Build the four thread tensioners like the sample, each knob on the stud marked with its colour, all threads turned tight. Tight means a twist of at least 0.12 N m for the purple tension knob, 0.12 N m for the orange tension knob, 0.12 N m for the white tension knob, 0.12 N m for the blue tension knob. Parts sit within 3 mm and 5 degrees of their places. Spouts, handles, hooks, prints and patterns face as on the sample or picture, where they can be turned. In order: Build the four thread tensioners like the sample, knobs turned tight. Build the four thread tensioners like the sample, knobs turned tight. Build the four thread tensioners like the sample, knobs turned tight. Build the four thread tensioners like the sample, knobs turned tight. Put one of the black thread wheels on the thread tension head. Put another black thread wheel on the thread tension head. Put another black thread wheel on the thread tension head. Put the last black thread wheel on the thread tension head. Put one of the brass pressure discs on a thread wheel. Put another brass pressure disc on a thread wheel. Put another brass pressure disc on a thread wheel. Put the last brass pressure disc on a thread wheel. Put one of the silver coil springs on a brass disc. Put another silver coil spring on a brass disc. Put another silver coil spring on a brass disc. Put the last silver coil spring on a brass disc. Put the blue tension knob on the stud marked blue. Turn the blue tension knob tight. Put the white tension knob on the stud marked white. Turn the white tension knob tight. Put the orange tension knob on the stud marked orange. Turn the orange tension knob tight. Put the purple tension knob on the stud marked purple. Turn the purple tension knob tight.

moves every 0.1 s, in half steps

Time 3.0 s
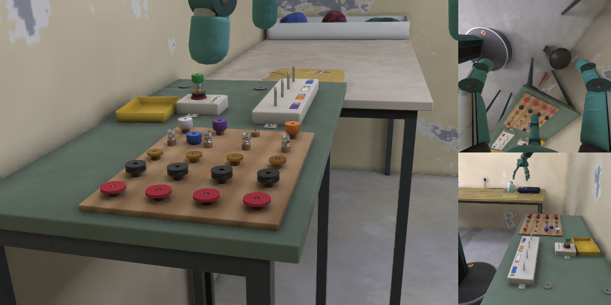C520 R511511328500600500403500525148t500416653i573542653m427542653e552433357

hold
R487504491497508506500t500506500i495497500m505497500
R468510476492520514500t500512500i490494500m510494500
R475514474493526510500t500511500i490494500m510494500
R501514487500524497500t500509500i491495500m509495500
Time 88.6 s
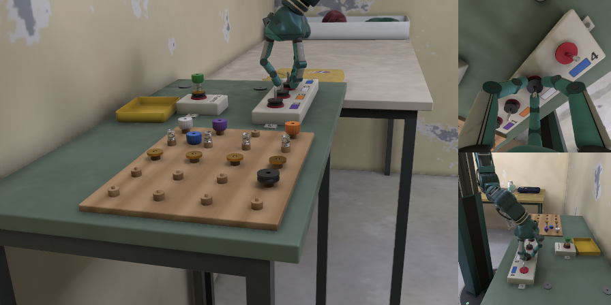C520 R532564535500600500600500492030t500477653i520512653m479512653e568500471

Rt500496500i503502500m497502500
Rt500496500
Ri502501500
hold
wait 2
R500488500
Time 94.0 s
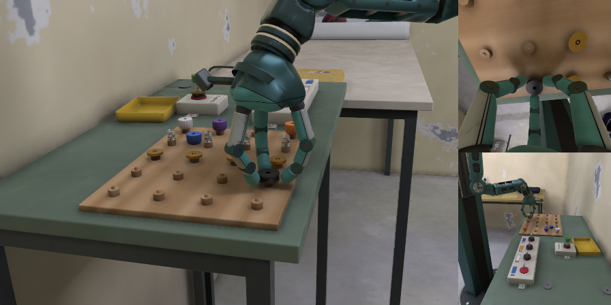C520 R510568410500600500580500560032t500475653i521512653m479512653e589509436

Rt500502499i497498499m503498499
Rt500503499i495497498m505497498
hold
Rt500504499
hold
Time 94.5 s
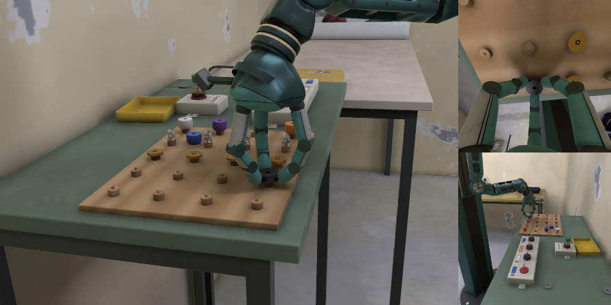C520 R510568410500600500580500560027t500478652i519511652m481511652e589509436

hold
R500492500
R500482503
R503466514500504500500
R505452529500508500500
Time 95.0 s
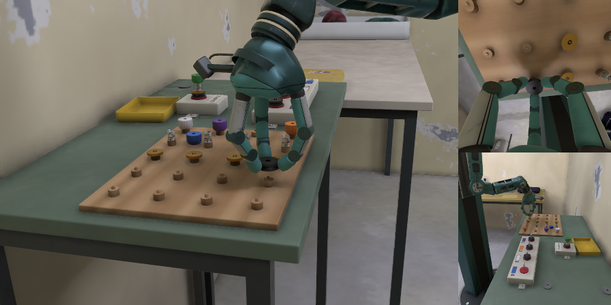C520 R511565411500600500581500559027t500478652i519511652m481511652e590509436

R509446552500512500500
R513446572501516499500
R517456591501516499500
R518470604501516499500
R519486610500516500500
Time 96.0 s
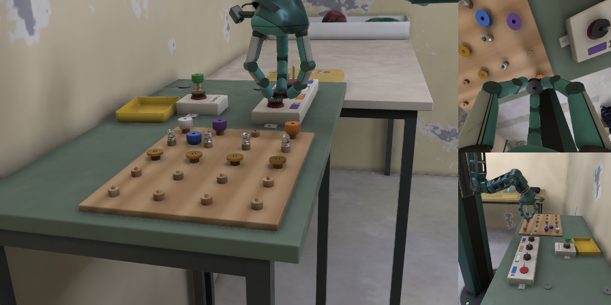C520 R520552463500600499594501533027t500478652i519511652m481511652e587509428

R517500611503516500500
R519500610501516499500
R517500611501516499500
R517500611501516499500
R519500610501516499500
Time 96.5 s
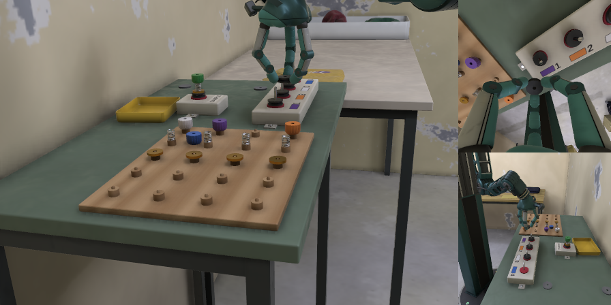C520 R526552492500600499598500519027t500478652i519511652m481511652e576509439

R519500610501514499500
R520500608501514499500
R520500608503516500500
R519500610503516500500
R519498610500516500500
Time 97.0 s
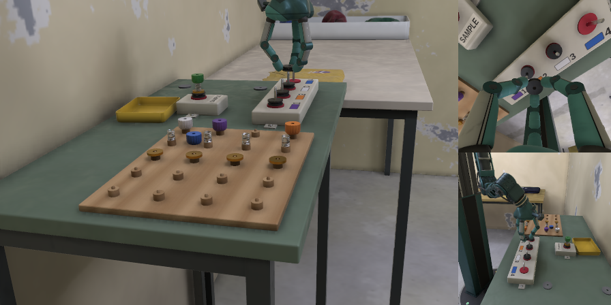C520 R531552521500600500600500506027t500478652i519511652m481511652e570505459

R519498610500516500500
R520500608503516500500
R517500600503516500500
R515500587501516499500
R513504569501514499500
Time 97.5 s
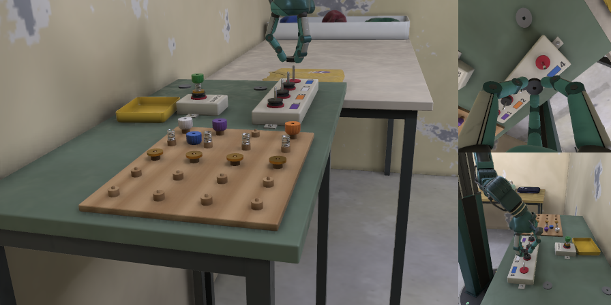C520 R536552547500600499600500491027t500478652i519511652m481511652e568495480

R509512552501514501500
R506514532501514501500
R502510518501512499500
R500506508501506499500
hold
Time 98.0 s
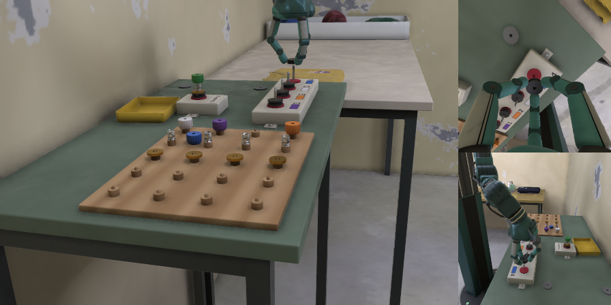C520 R537555554500600500598500482027t500478652i519511652m481511652e568490487

hold
hold
R500504500
R500506500
R499508499
R499508499
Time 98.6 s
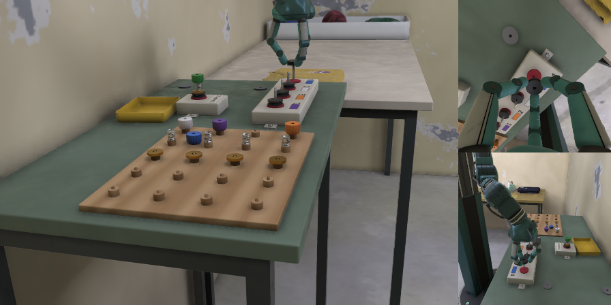C520 R537556554500600500598500482027t500478652i519511652m481511652e568490487

R501512499
R500514500
R500518500
R500522500
R501526499
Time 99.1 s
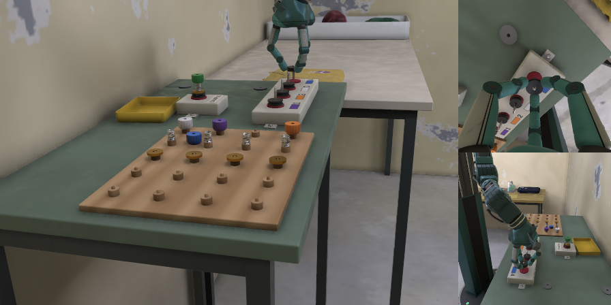C520 R537560554500600500598500482026t500478652i518511652m481511652e568489488

R500526500
R500520500
R500514500i498498499m503498499
Rt500501500i499499500m501499500
R500502500t500499500i501500500m499500500
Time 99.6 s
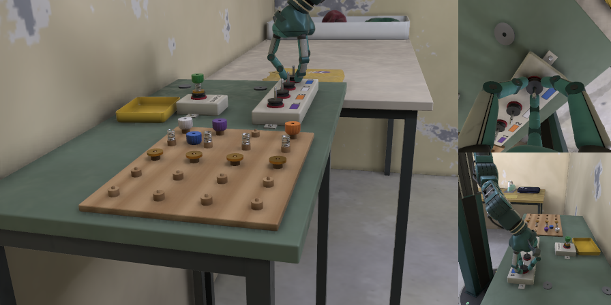C520 R537565554500600500598500482027t500478652i519511652m481511653e568488489

Rt500498500i501501500m499501500
Rt500498500i502501500m498501500
Rt500497500i502501500m498501500
Rt500497500i503502500m497502500
hold
Ri502501500
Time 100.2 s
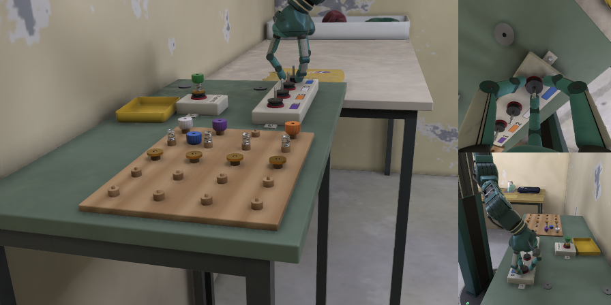C520 R537565554500600500598500482036t500473653i523513653m477513653e568488489

Rt500499500
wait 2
R500486500t500503499i497498499m503498499
R499470499t500507498i492495497m509495497
R491450489500498500500t500502499i497498499m503498499
R485440475500496500500t500506498i493496497m508496497
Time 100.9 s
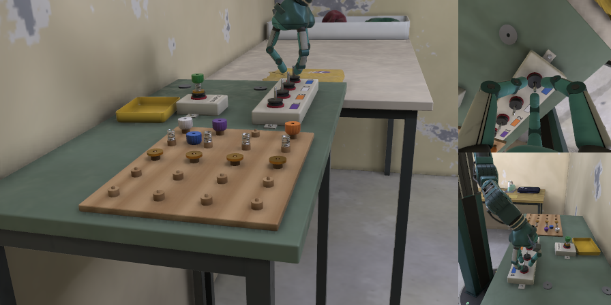C520 R536559553500600500598500482026t500477651i518510651m482510651e568490486

R474444454500492500500t500498501i503502501m496502501
R463460434500492500500i504502502
R453480418497492500500m495503502
R447494410497490500500
R442500406500490500500
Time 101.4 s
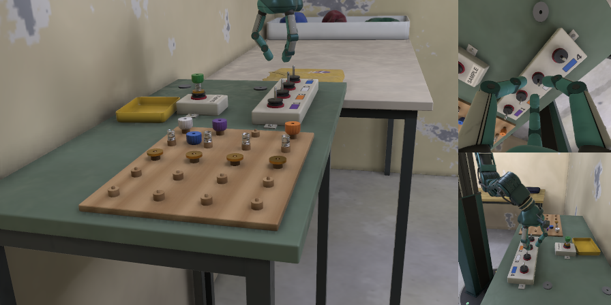C520 R526550536500600500599500490032t500476652i521512652m479512652e566499472

R442502406500492500500
R442502406500492500500
R442500406499492501500
R445500406499490501500
R445500406499490501500
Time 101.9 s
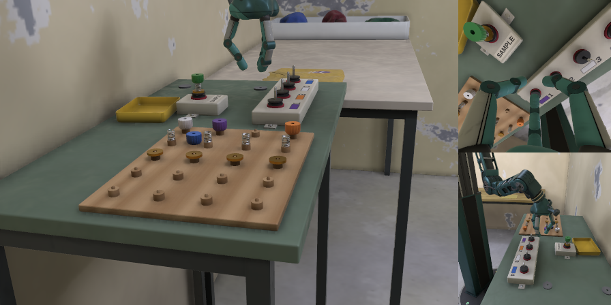C520 R511550511500600501600500498032t500476652i521512653m479512652e564505456

R442500406500492500500
R442500406500492500500
R444500405497490500500
R444500407497490500500
R444500407499492501500
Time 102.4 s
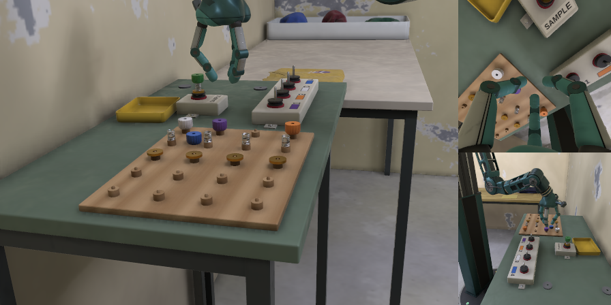C520 R495550486500600500600500506032t500476652i521512653m479512652e563507447

R444500407500492500500
R444500405500492500500
R442500406499492501500
R444500405499490501500
R445502409499490501500
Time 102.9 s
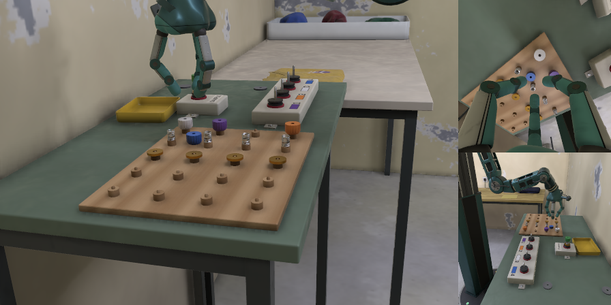C520 R480550461500600500599500514032t500476652i521512653m479512652e558506441

R450512416499492501500
R454522425499492501500
R464538439500490500500
R473546453500490500500
R483542471499492501500
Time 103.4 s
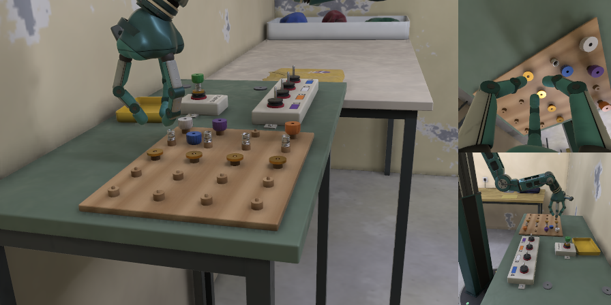C520 R469558443501600501597499522032t500476652i521512653m479512652e551504438

R489530485499494501500
R497518494
R499508499
hold
hold
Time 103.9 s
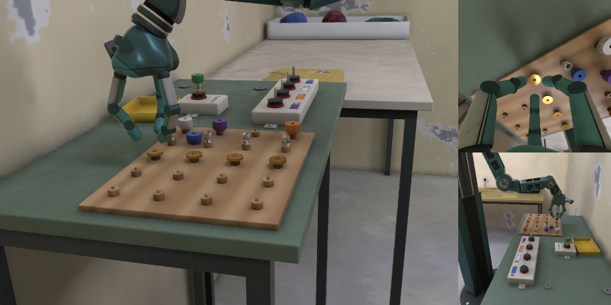C520 R467562441500600500597500525032t500476652i521512653m479512652e550504437

hold
R503510500
R503520500
R501528499
R500530500
R500526500
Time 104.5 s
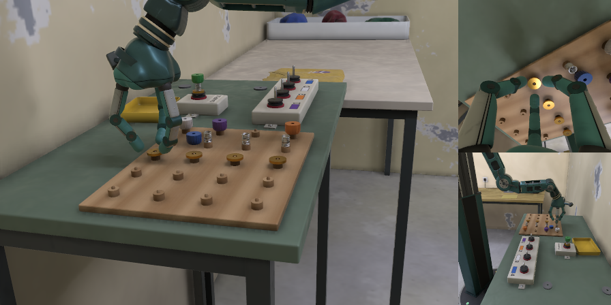C520 R468567440500600500597500525032t500476652i521512653m479512652e550504437

R500516500
hold
hold
Rt500502500i497499500m502499500
Rt500504500i496497500m504498500
Rt500504500
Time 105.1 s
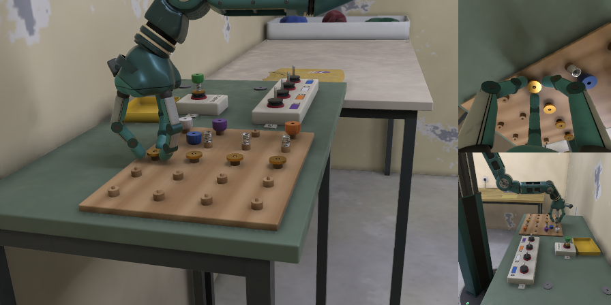C520 R468569440500600500597500525030t500477652i520512653m480512652e550504437

Rt500502500i499499500m502499500
Rt500503499i495497498m504498498
hold
Rt500503499
hold
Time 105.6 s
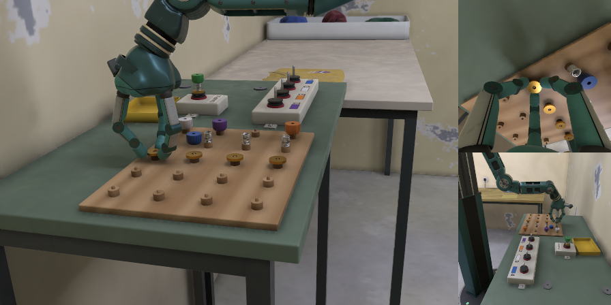C520 R468569440500600500597500525023t500480652i517510652m483510652e550504437

hold
R500492500
R501482501
R507468510500502500500
R518454519500506500500
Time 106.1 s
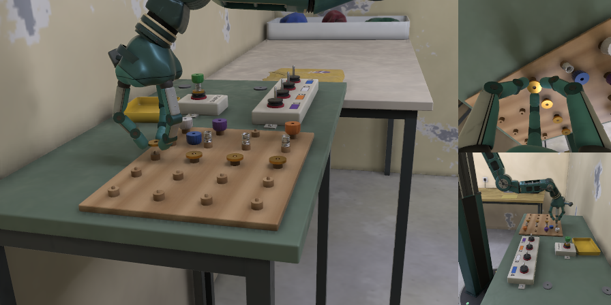C520 R468566441500600500597500525023t500480652i517510652m483510652e551504437

R533444535500510500500
R544444549500510500500
R556458563500510500500
R565470571500510500500
R568484574500510497500
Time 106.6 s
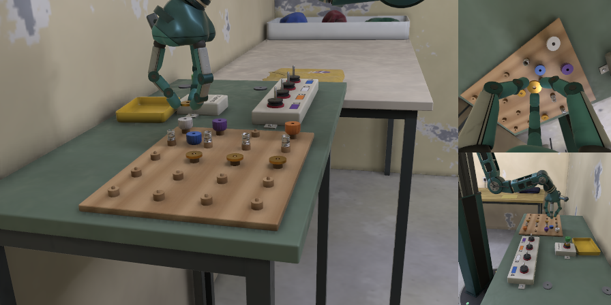C520 R483553457499600500599501515023t500480652i517510652m483510652e561507439

R567496575501510499500
R565502574501510499500
R567502575501510499500
R567500575500510500500
R567500575500510500500
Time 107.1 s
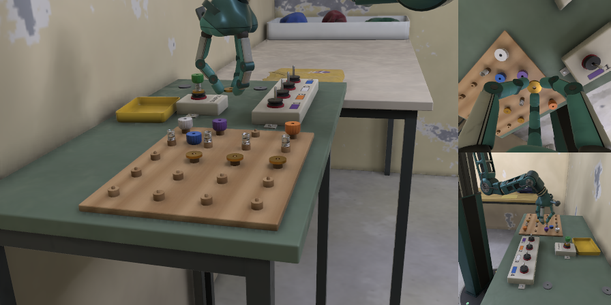C520 R501553476499600500600501505023t500480652i517510652m483510652e571509440

R568500574501510499500
R565500574501510499500
R561500567501510499500
R553502560501510499500
R543506548501512499500
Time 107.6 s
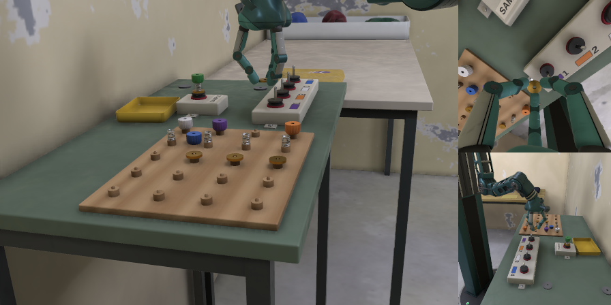C520 R516553493499600500600501497023t500480652i517510652m483510652e574509441

R533512535499510499500
R521514522500508500500
R512512514501508499500
Rt500503499m502498500
R500502503
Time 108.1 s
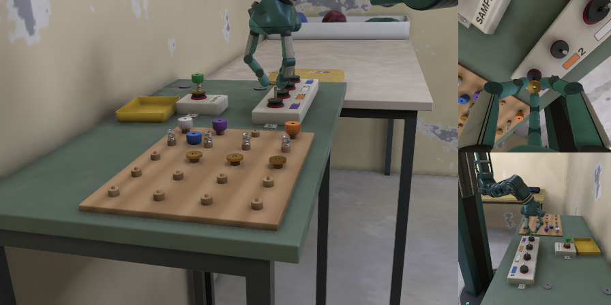C520 R521556498500600500599500490023t500480652i517510652m483510652e574509442

hold
hold
Rm502497499
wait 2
R500502497m502497499
R501504499m502497499
R500506500m502497499
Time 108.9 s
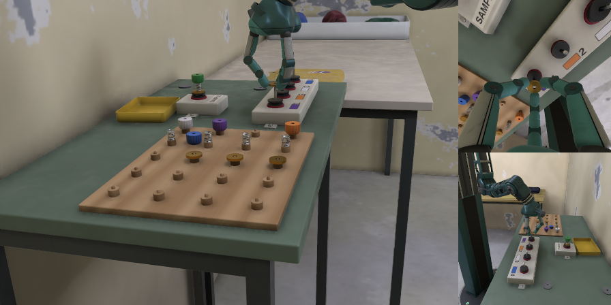C520 R521557498500600500599500490023t500480652i517510652m483510652e574509442

R500508500m502497499
R500510500m502497499
R500514500i497498499m502497499
R500518500i497498499m502497499
R500522500m502497499
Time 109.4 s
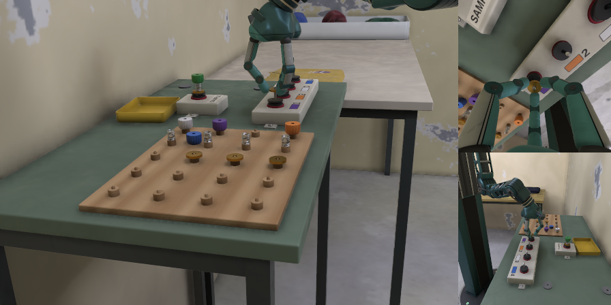C520 R521560498500600500599500490023t500480652i517510652m483510652e574509441

R500520500m502497499
R500514500t500502499i497498499m502498499
R500508500t500501500i499499500m501499500
Rt500499500i501500500m499500500
Rt500499500i501501500m499501500
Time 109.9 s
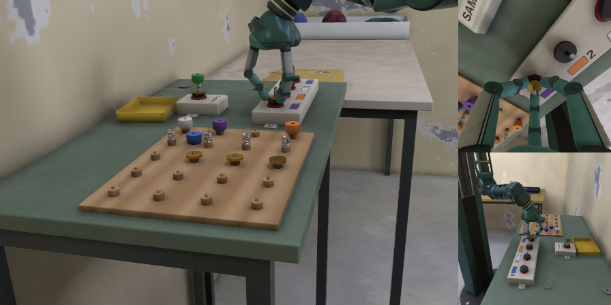C520 R521563498500600500599500490024t500480652i517510653m482510653e575509441

Rt500498500i502501500m498501500
Rt500497500i502501500m498501500
Ri503502500m497502500
Rt500498500
hold
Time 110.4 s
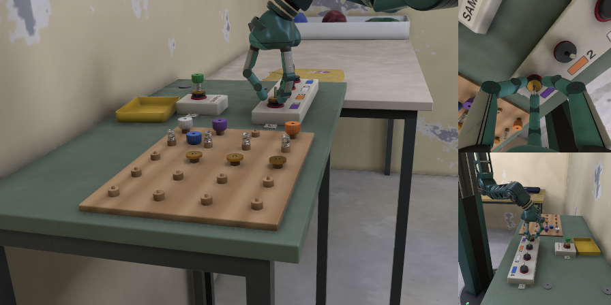C520 R521563498500600500599500490030t500476652i520512653m480512653e575509441

Rt500499500
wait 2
R500488500
R499474499
R494456489500496500500
R485446475500492500500
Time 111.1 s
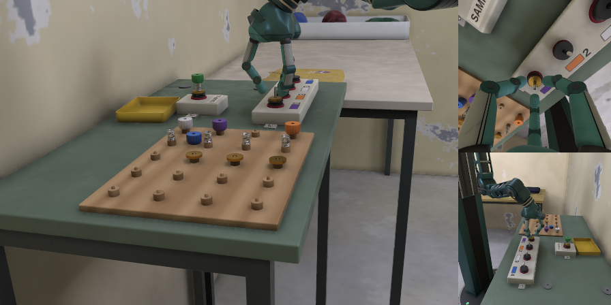C520 R521558497500600500600500491033t500475652i521512653m479512653e575509441

R473452456500490500500
R465466438500488500500
R456482421499488499500
R448494412499488501500
R444500407499488501500
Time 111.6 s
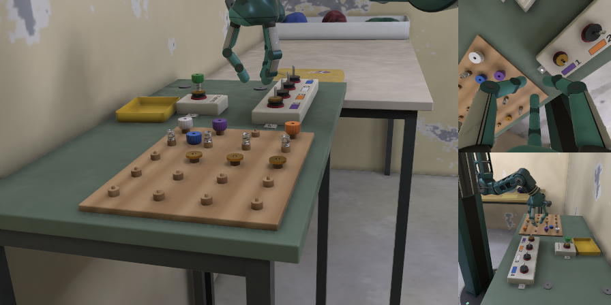C520 R510550480500600501600500501033t500475652i521512653m479512653e575509438

R447502407499486501500
R445500409500486500500
R445500409499488501500
R444500407499488501500
R445502409497488500500
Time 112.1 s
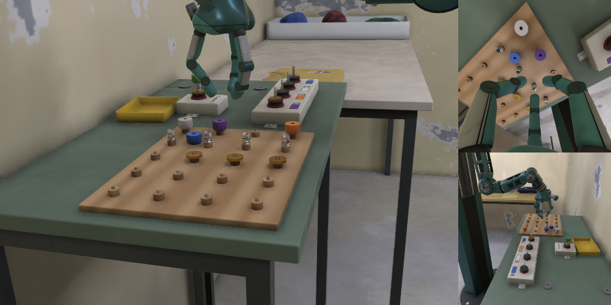C520 R496550456500600501599500513033t500475652i521512653m479512653e573509436

R450510416499488501500
R457522425499486501500
R465538441500486500500
R473548456499488501500
R485542472499490501500
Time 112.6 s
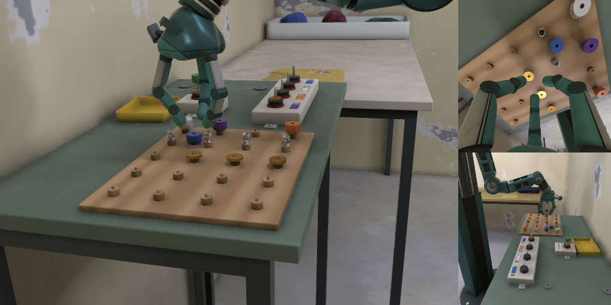C520 R485558438500600500597500524033t500475652i521512653m479512653e567508435

R492530485499492501500
R495516493499494501500
R499508499
hold
hold
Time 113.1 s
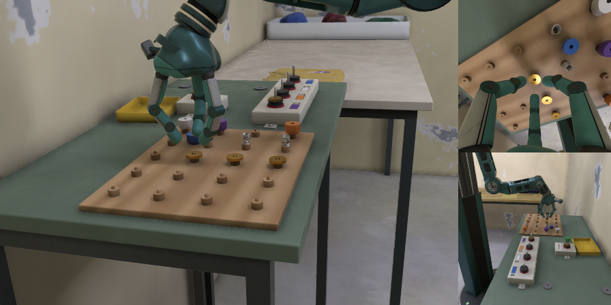C520 R483562436500600500596500529033t500475652i521512653m479512653e566508435

hold
R500510500
R500520500
R500528500
R500532500
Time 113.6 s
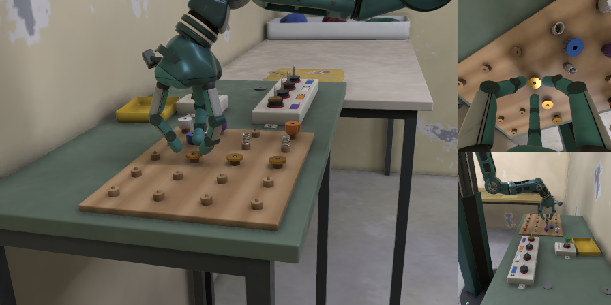C520 R483567436500600500596500529033t500475652i521512653m479512653e566508435

R500524500
R500514500
R500506500
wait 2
Rt500502500i497498500m503498500
Rt500505500i495497500m505497500
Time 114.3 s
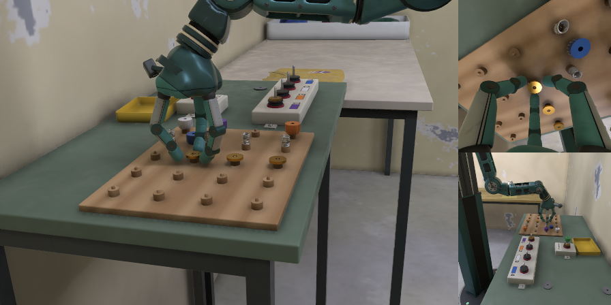C520 R483570436499600500596501529033t500475652i521512653m479512653e566508435

hold
Rt500502500i499499499m501499499
Rt500503499i495497498m505497498
hold
hold
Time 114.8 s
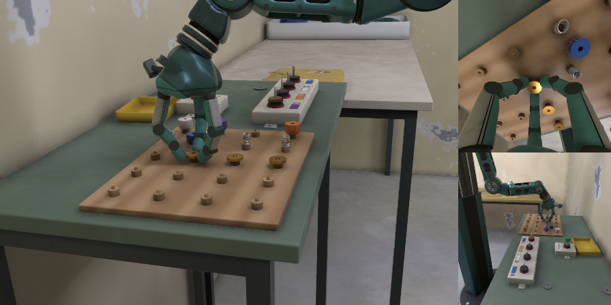C520 R483570436499600500596501529023t500480652i517510652m483510652e566508435

hold
R500492500
R500480503
R506462511500504500500
R514448523501506499500
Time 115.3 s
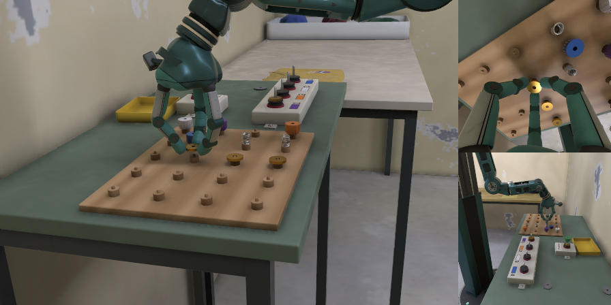C520 R484565437499600500596501528022t500480652i517510653m483510652e567508435

R523440543501508499500
R531442561500510500500
R539454576499510499500
R545468587499510499500
R546482592501510499500
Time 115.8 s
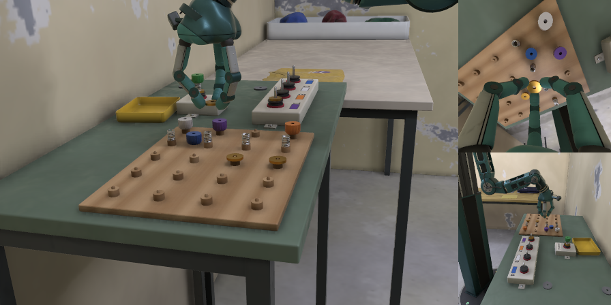C520 R493552454499600499598501519022t500480652i517510653m483510652e571509436

R548494590501510499500
R548500590501510499500
R546502592501510499500
R546502592501510499500
R546500592500510500500
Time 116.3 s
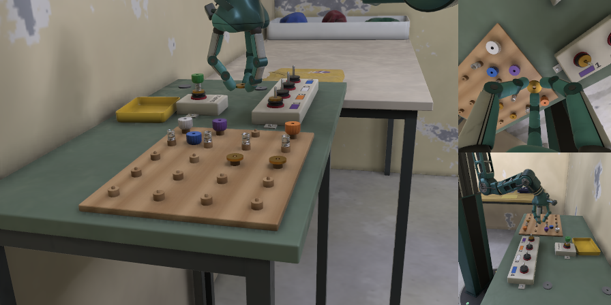C520 R506552478500600500599500510022t500480652i517510653m483510652e573509439

R548500590500510500500
R546500592501510499500
R546500592501510499500
R548500590501510499500
R543500583501510499500
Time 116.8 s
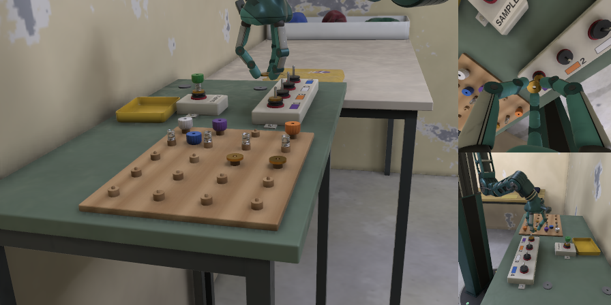C520 R518552502500600499600500501022t500480652i517510653m483510652e571508448

R538500573501510499500
R531508558500510500500
R523518543500510500500
R514522526501508499500t500503498i497497498m503497498
R506516517503506500500i497497498m503497498
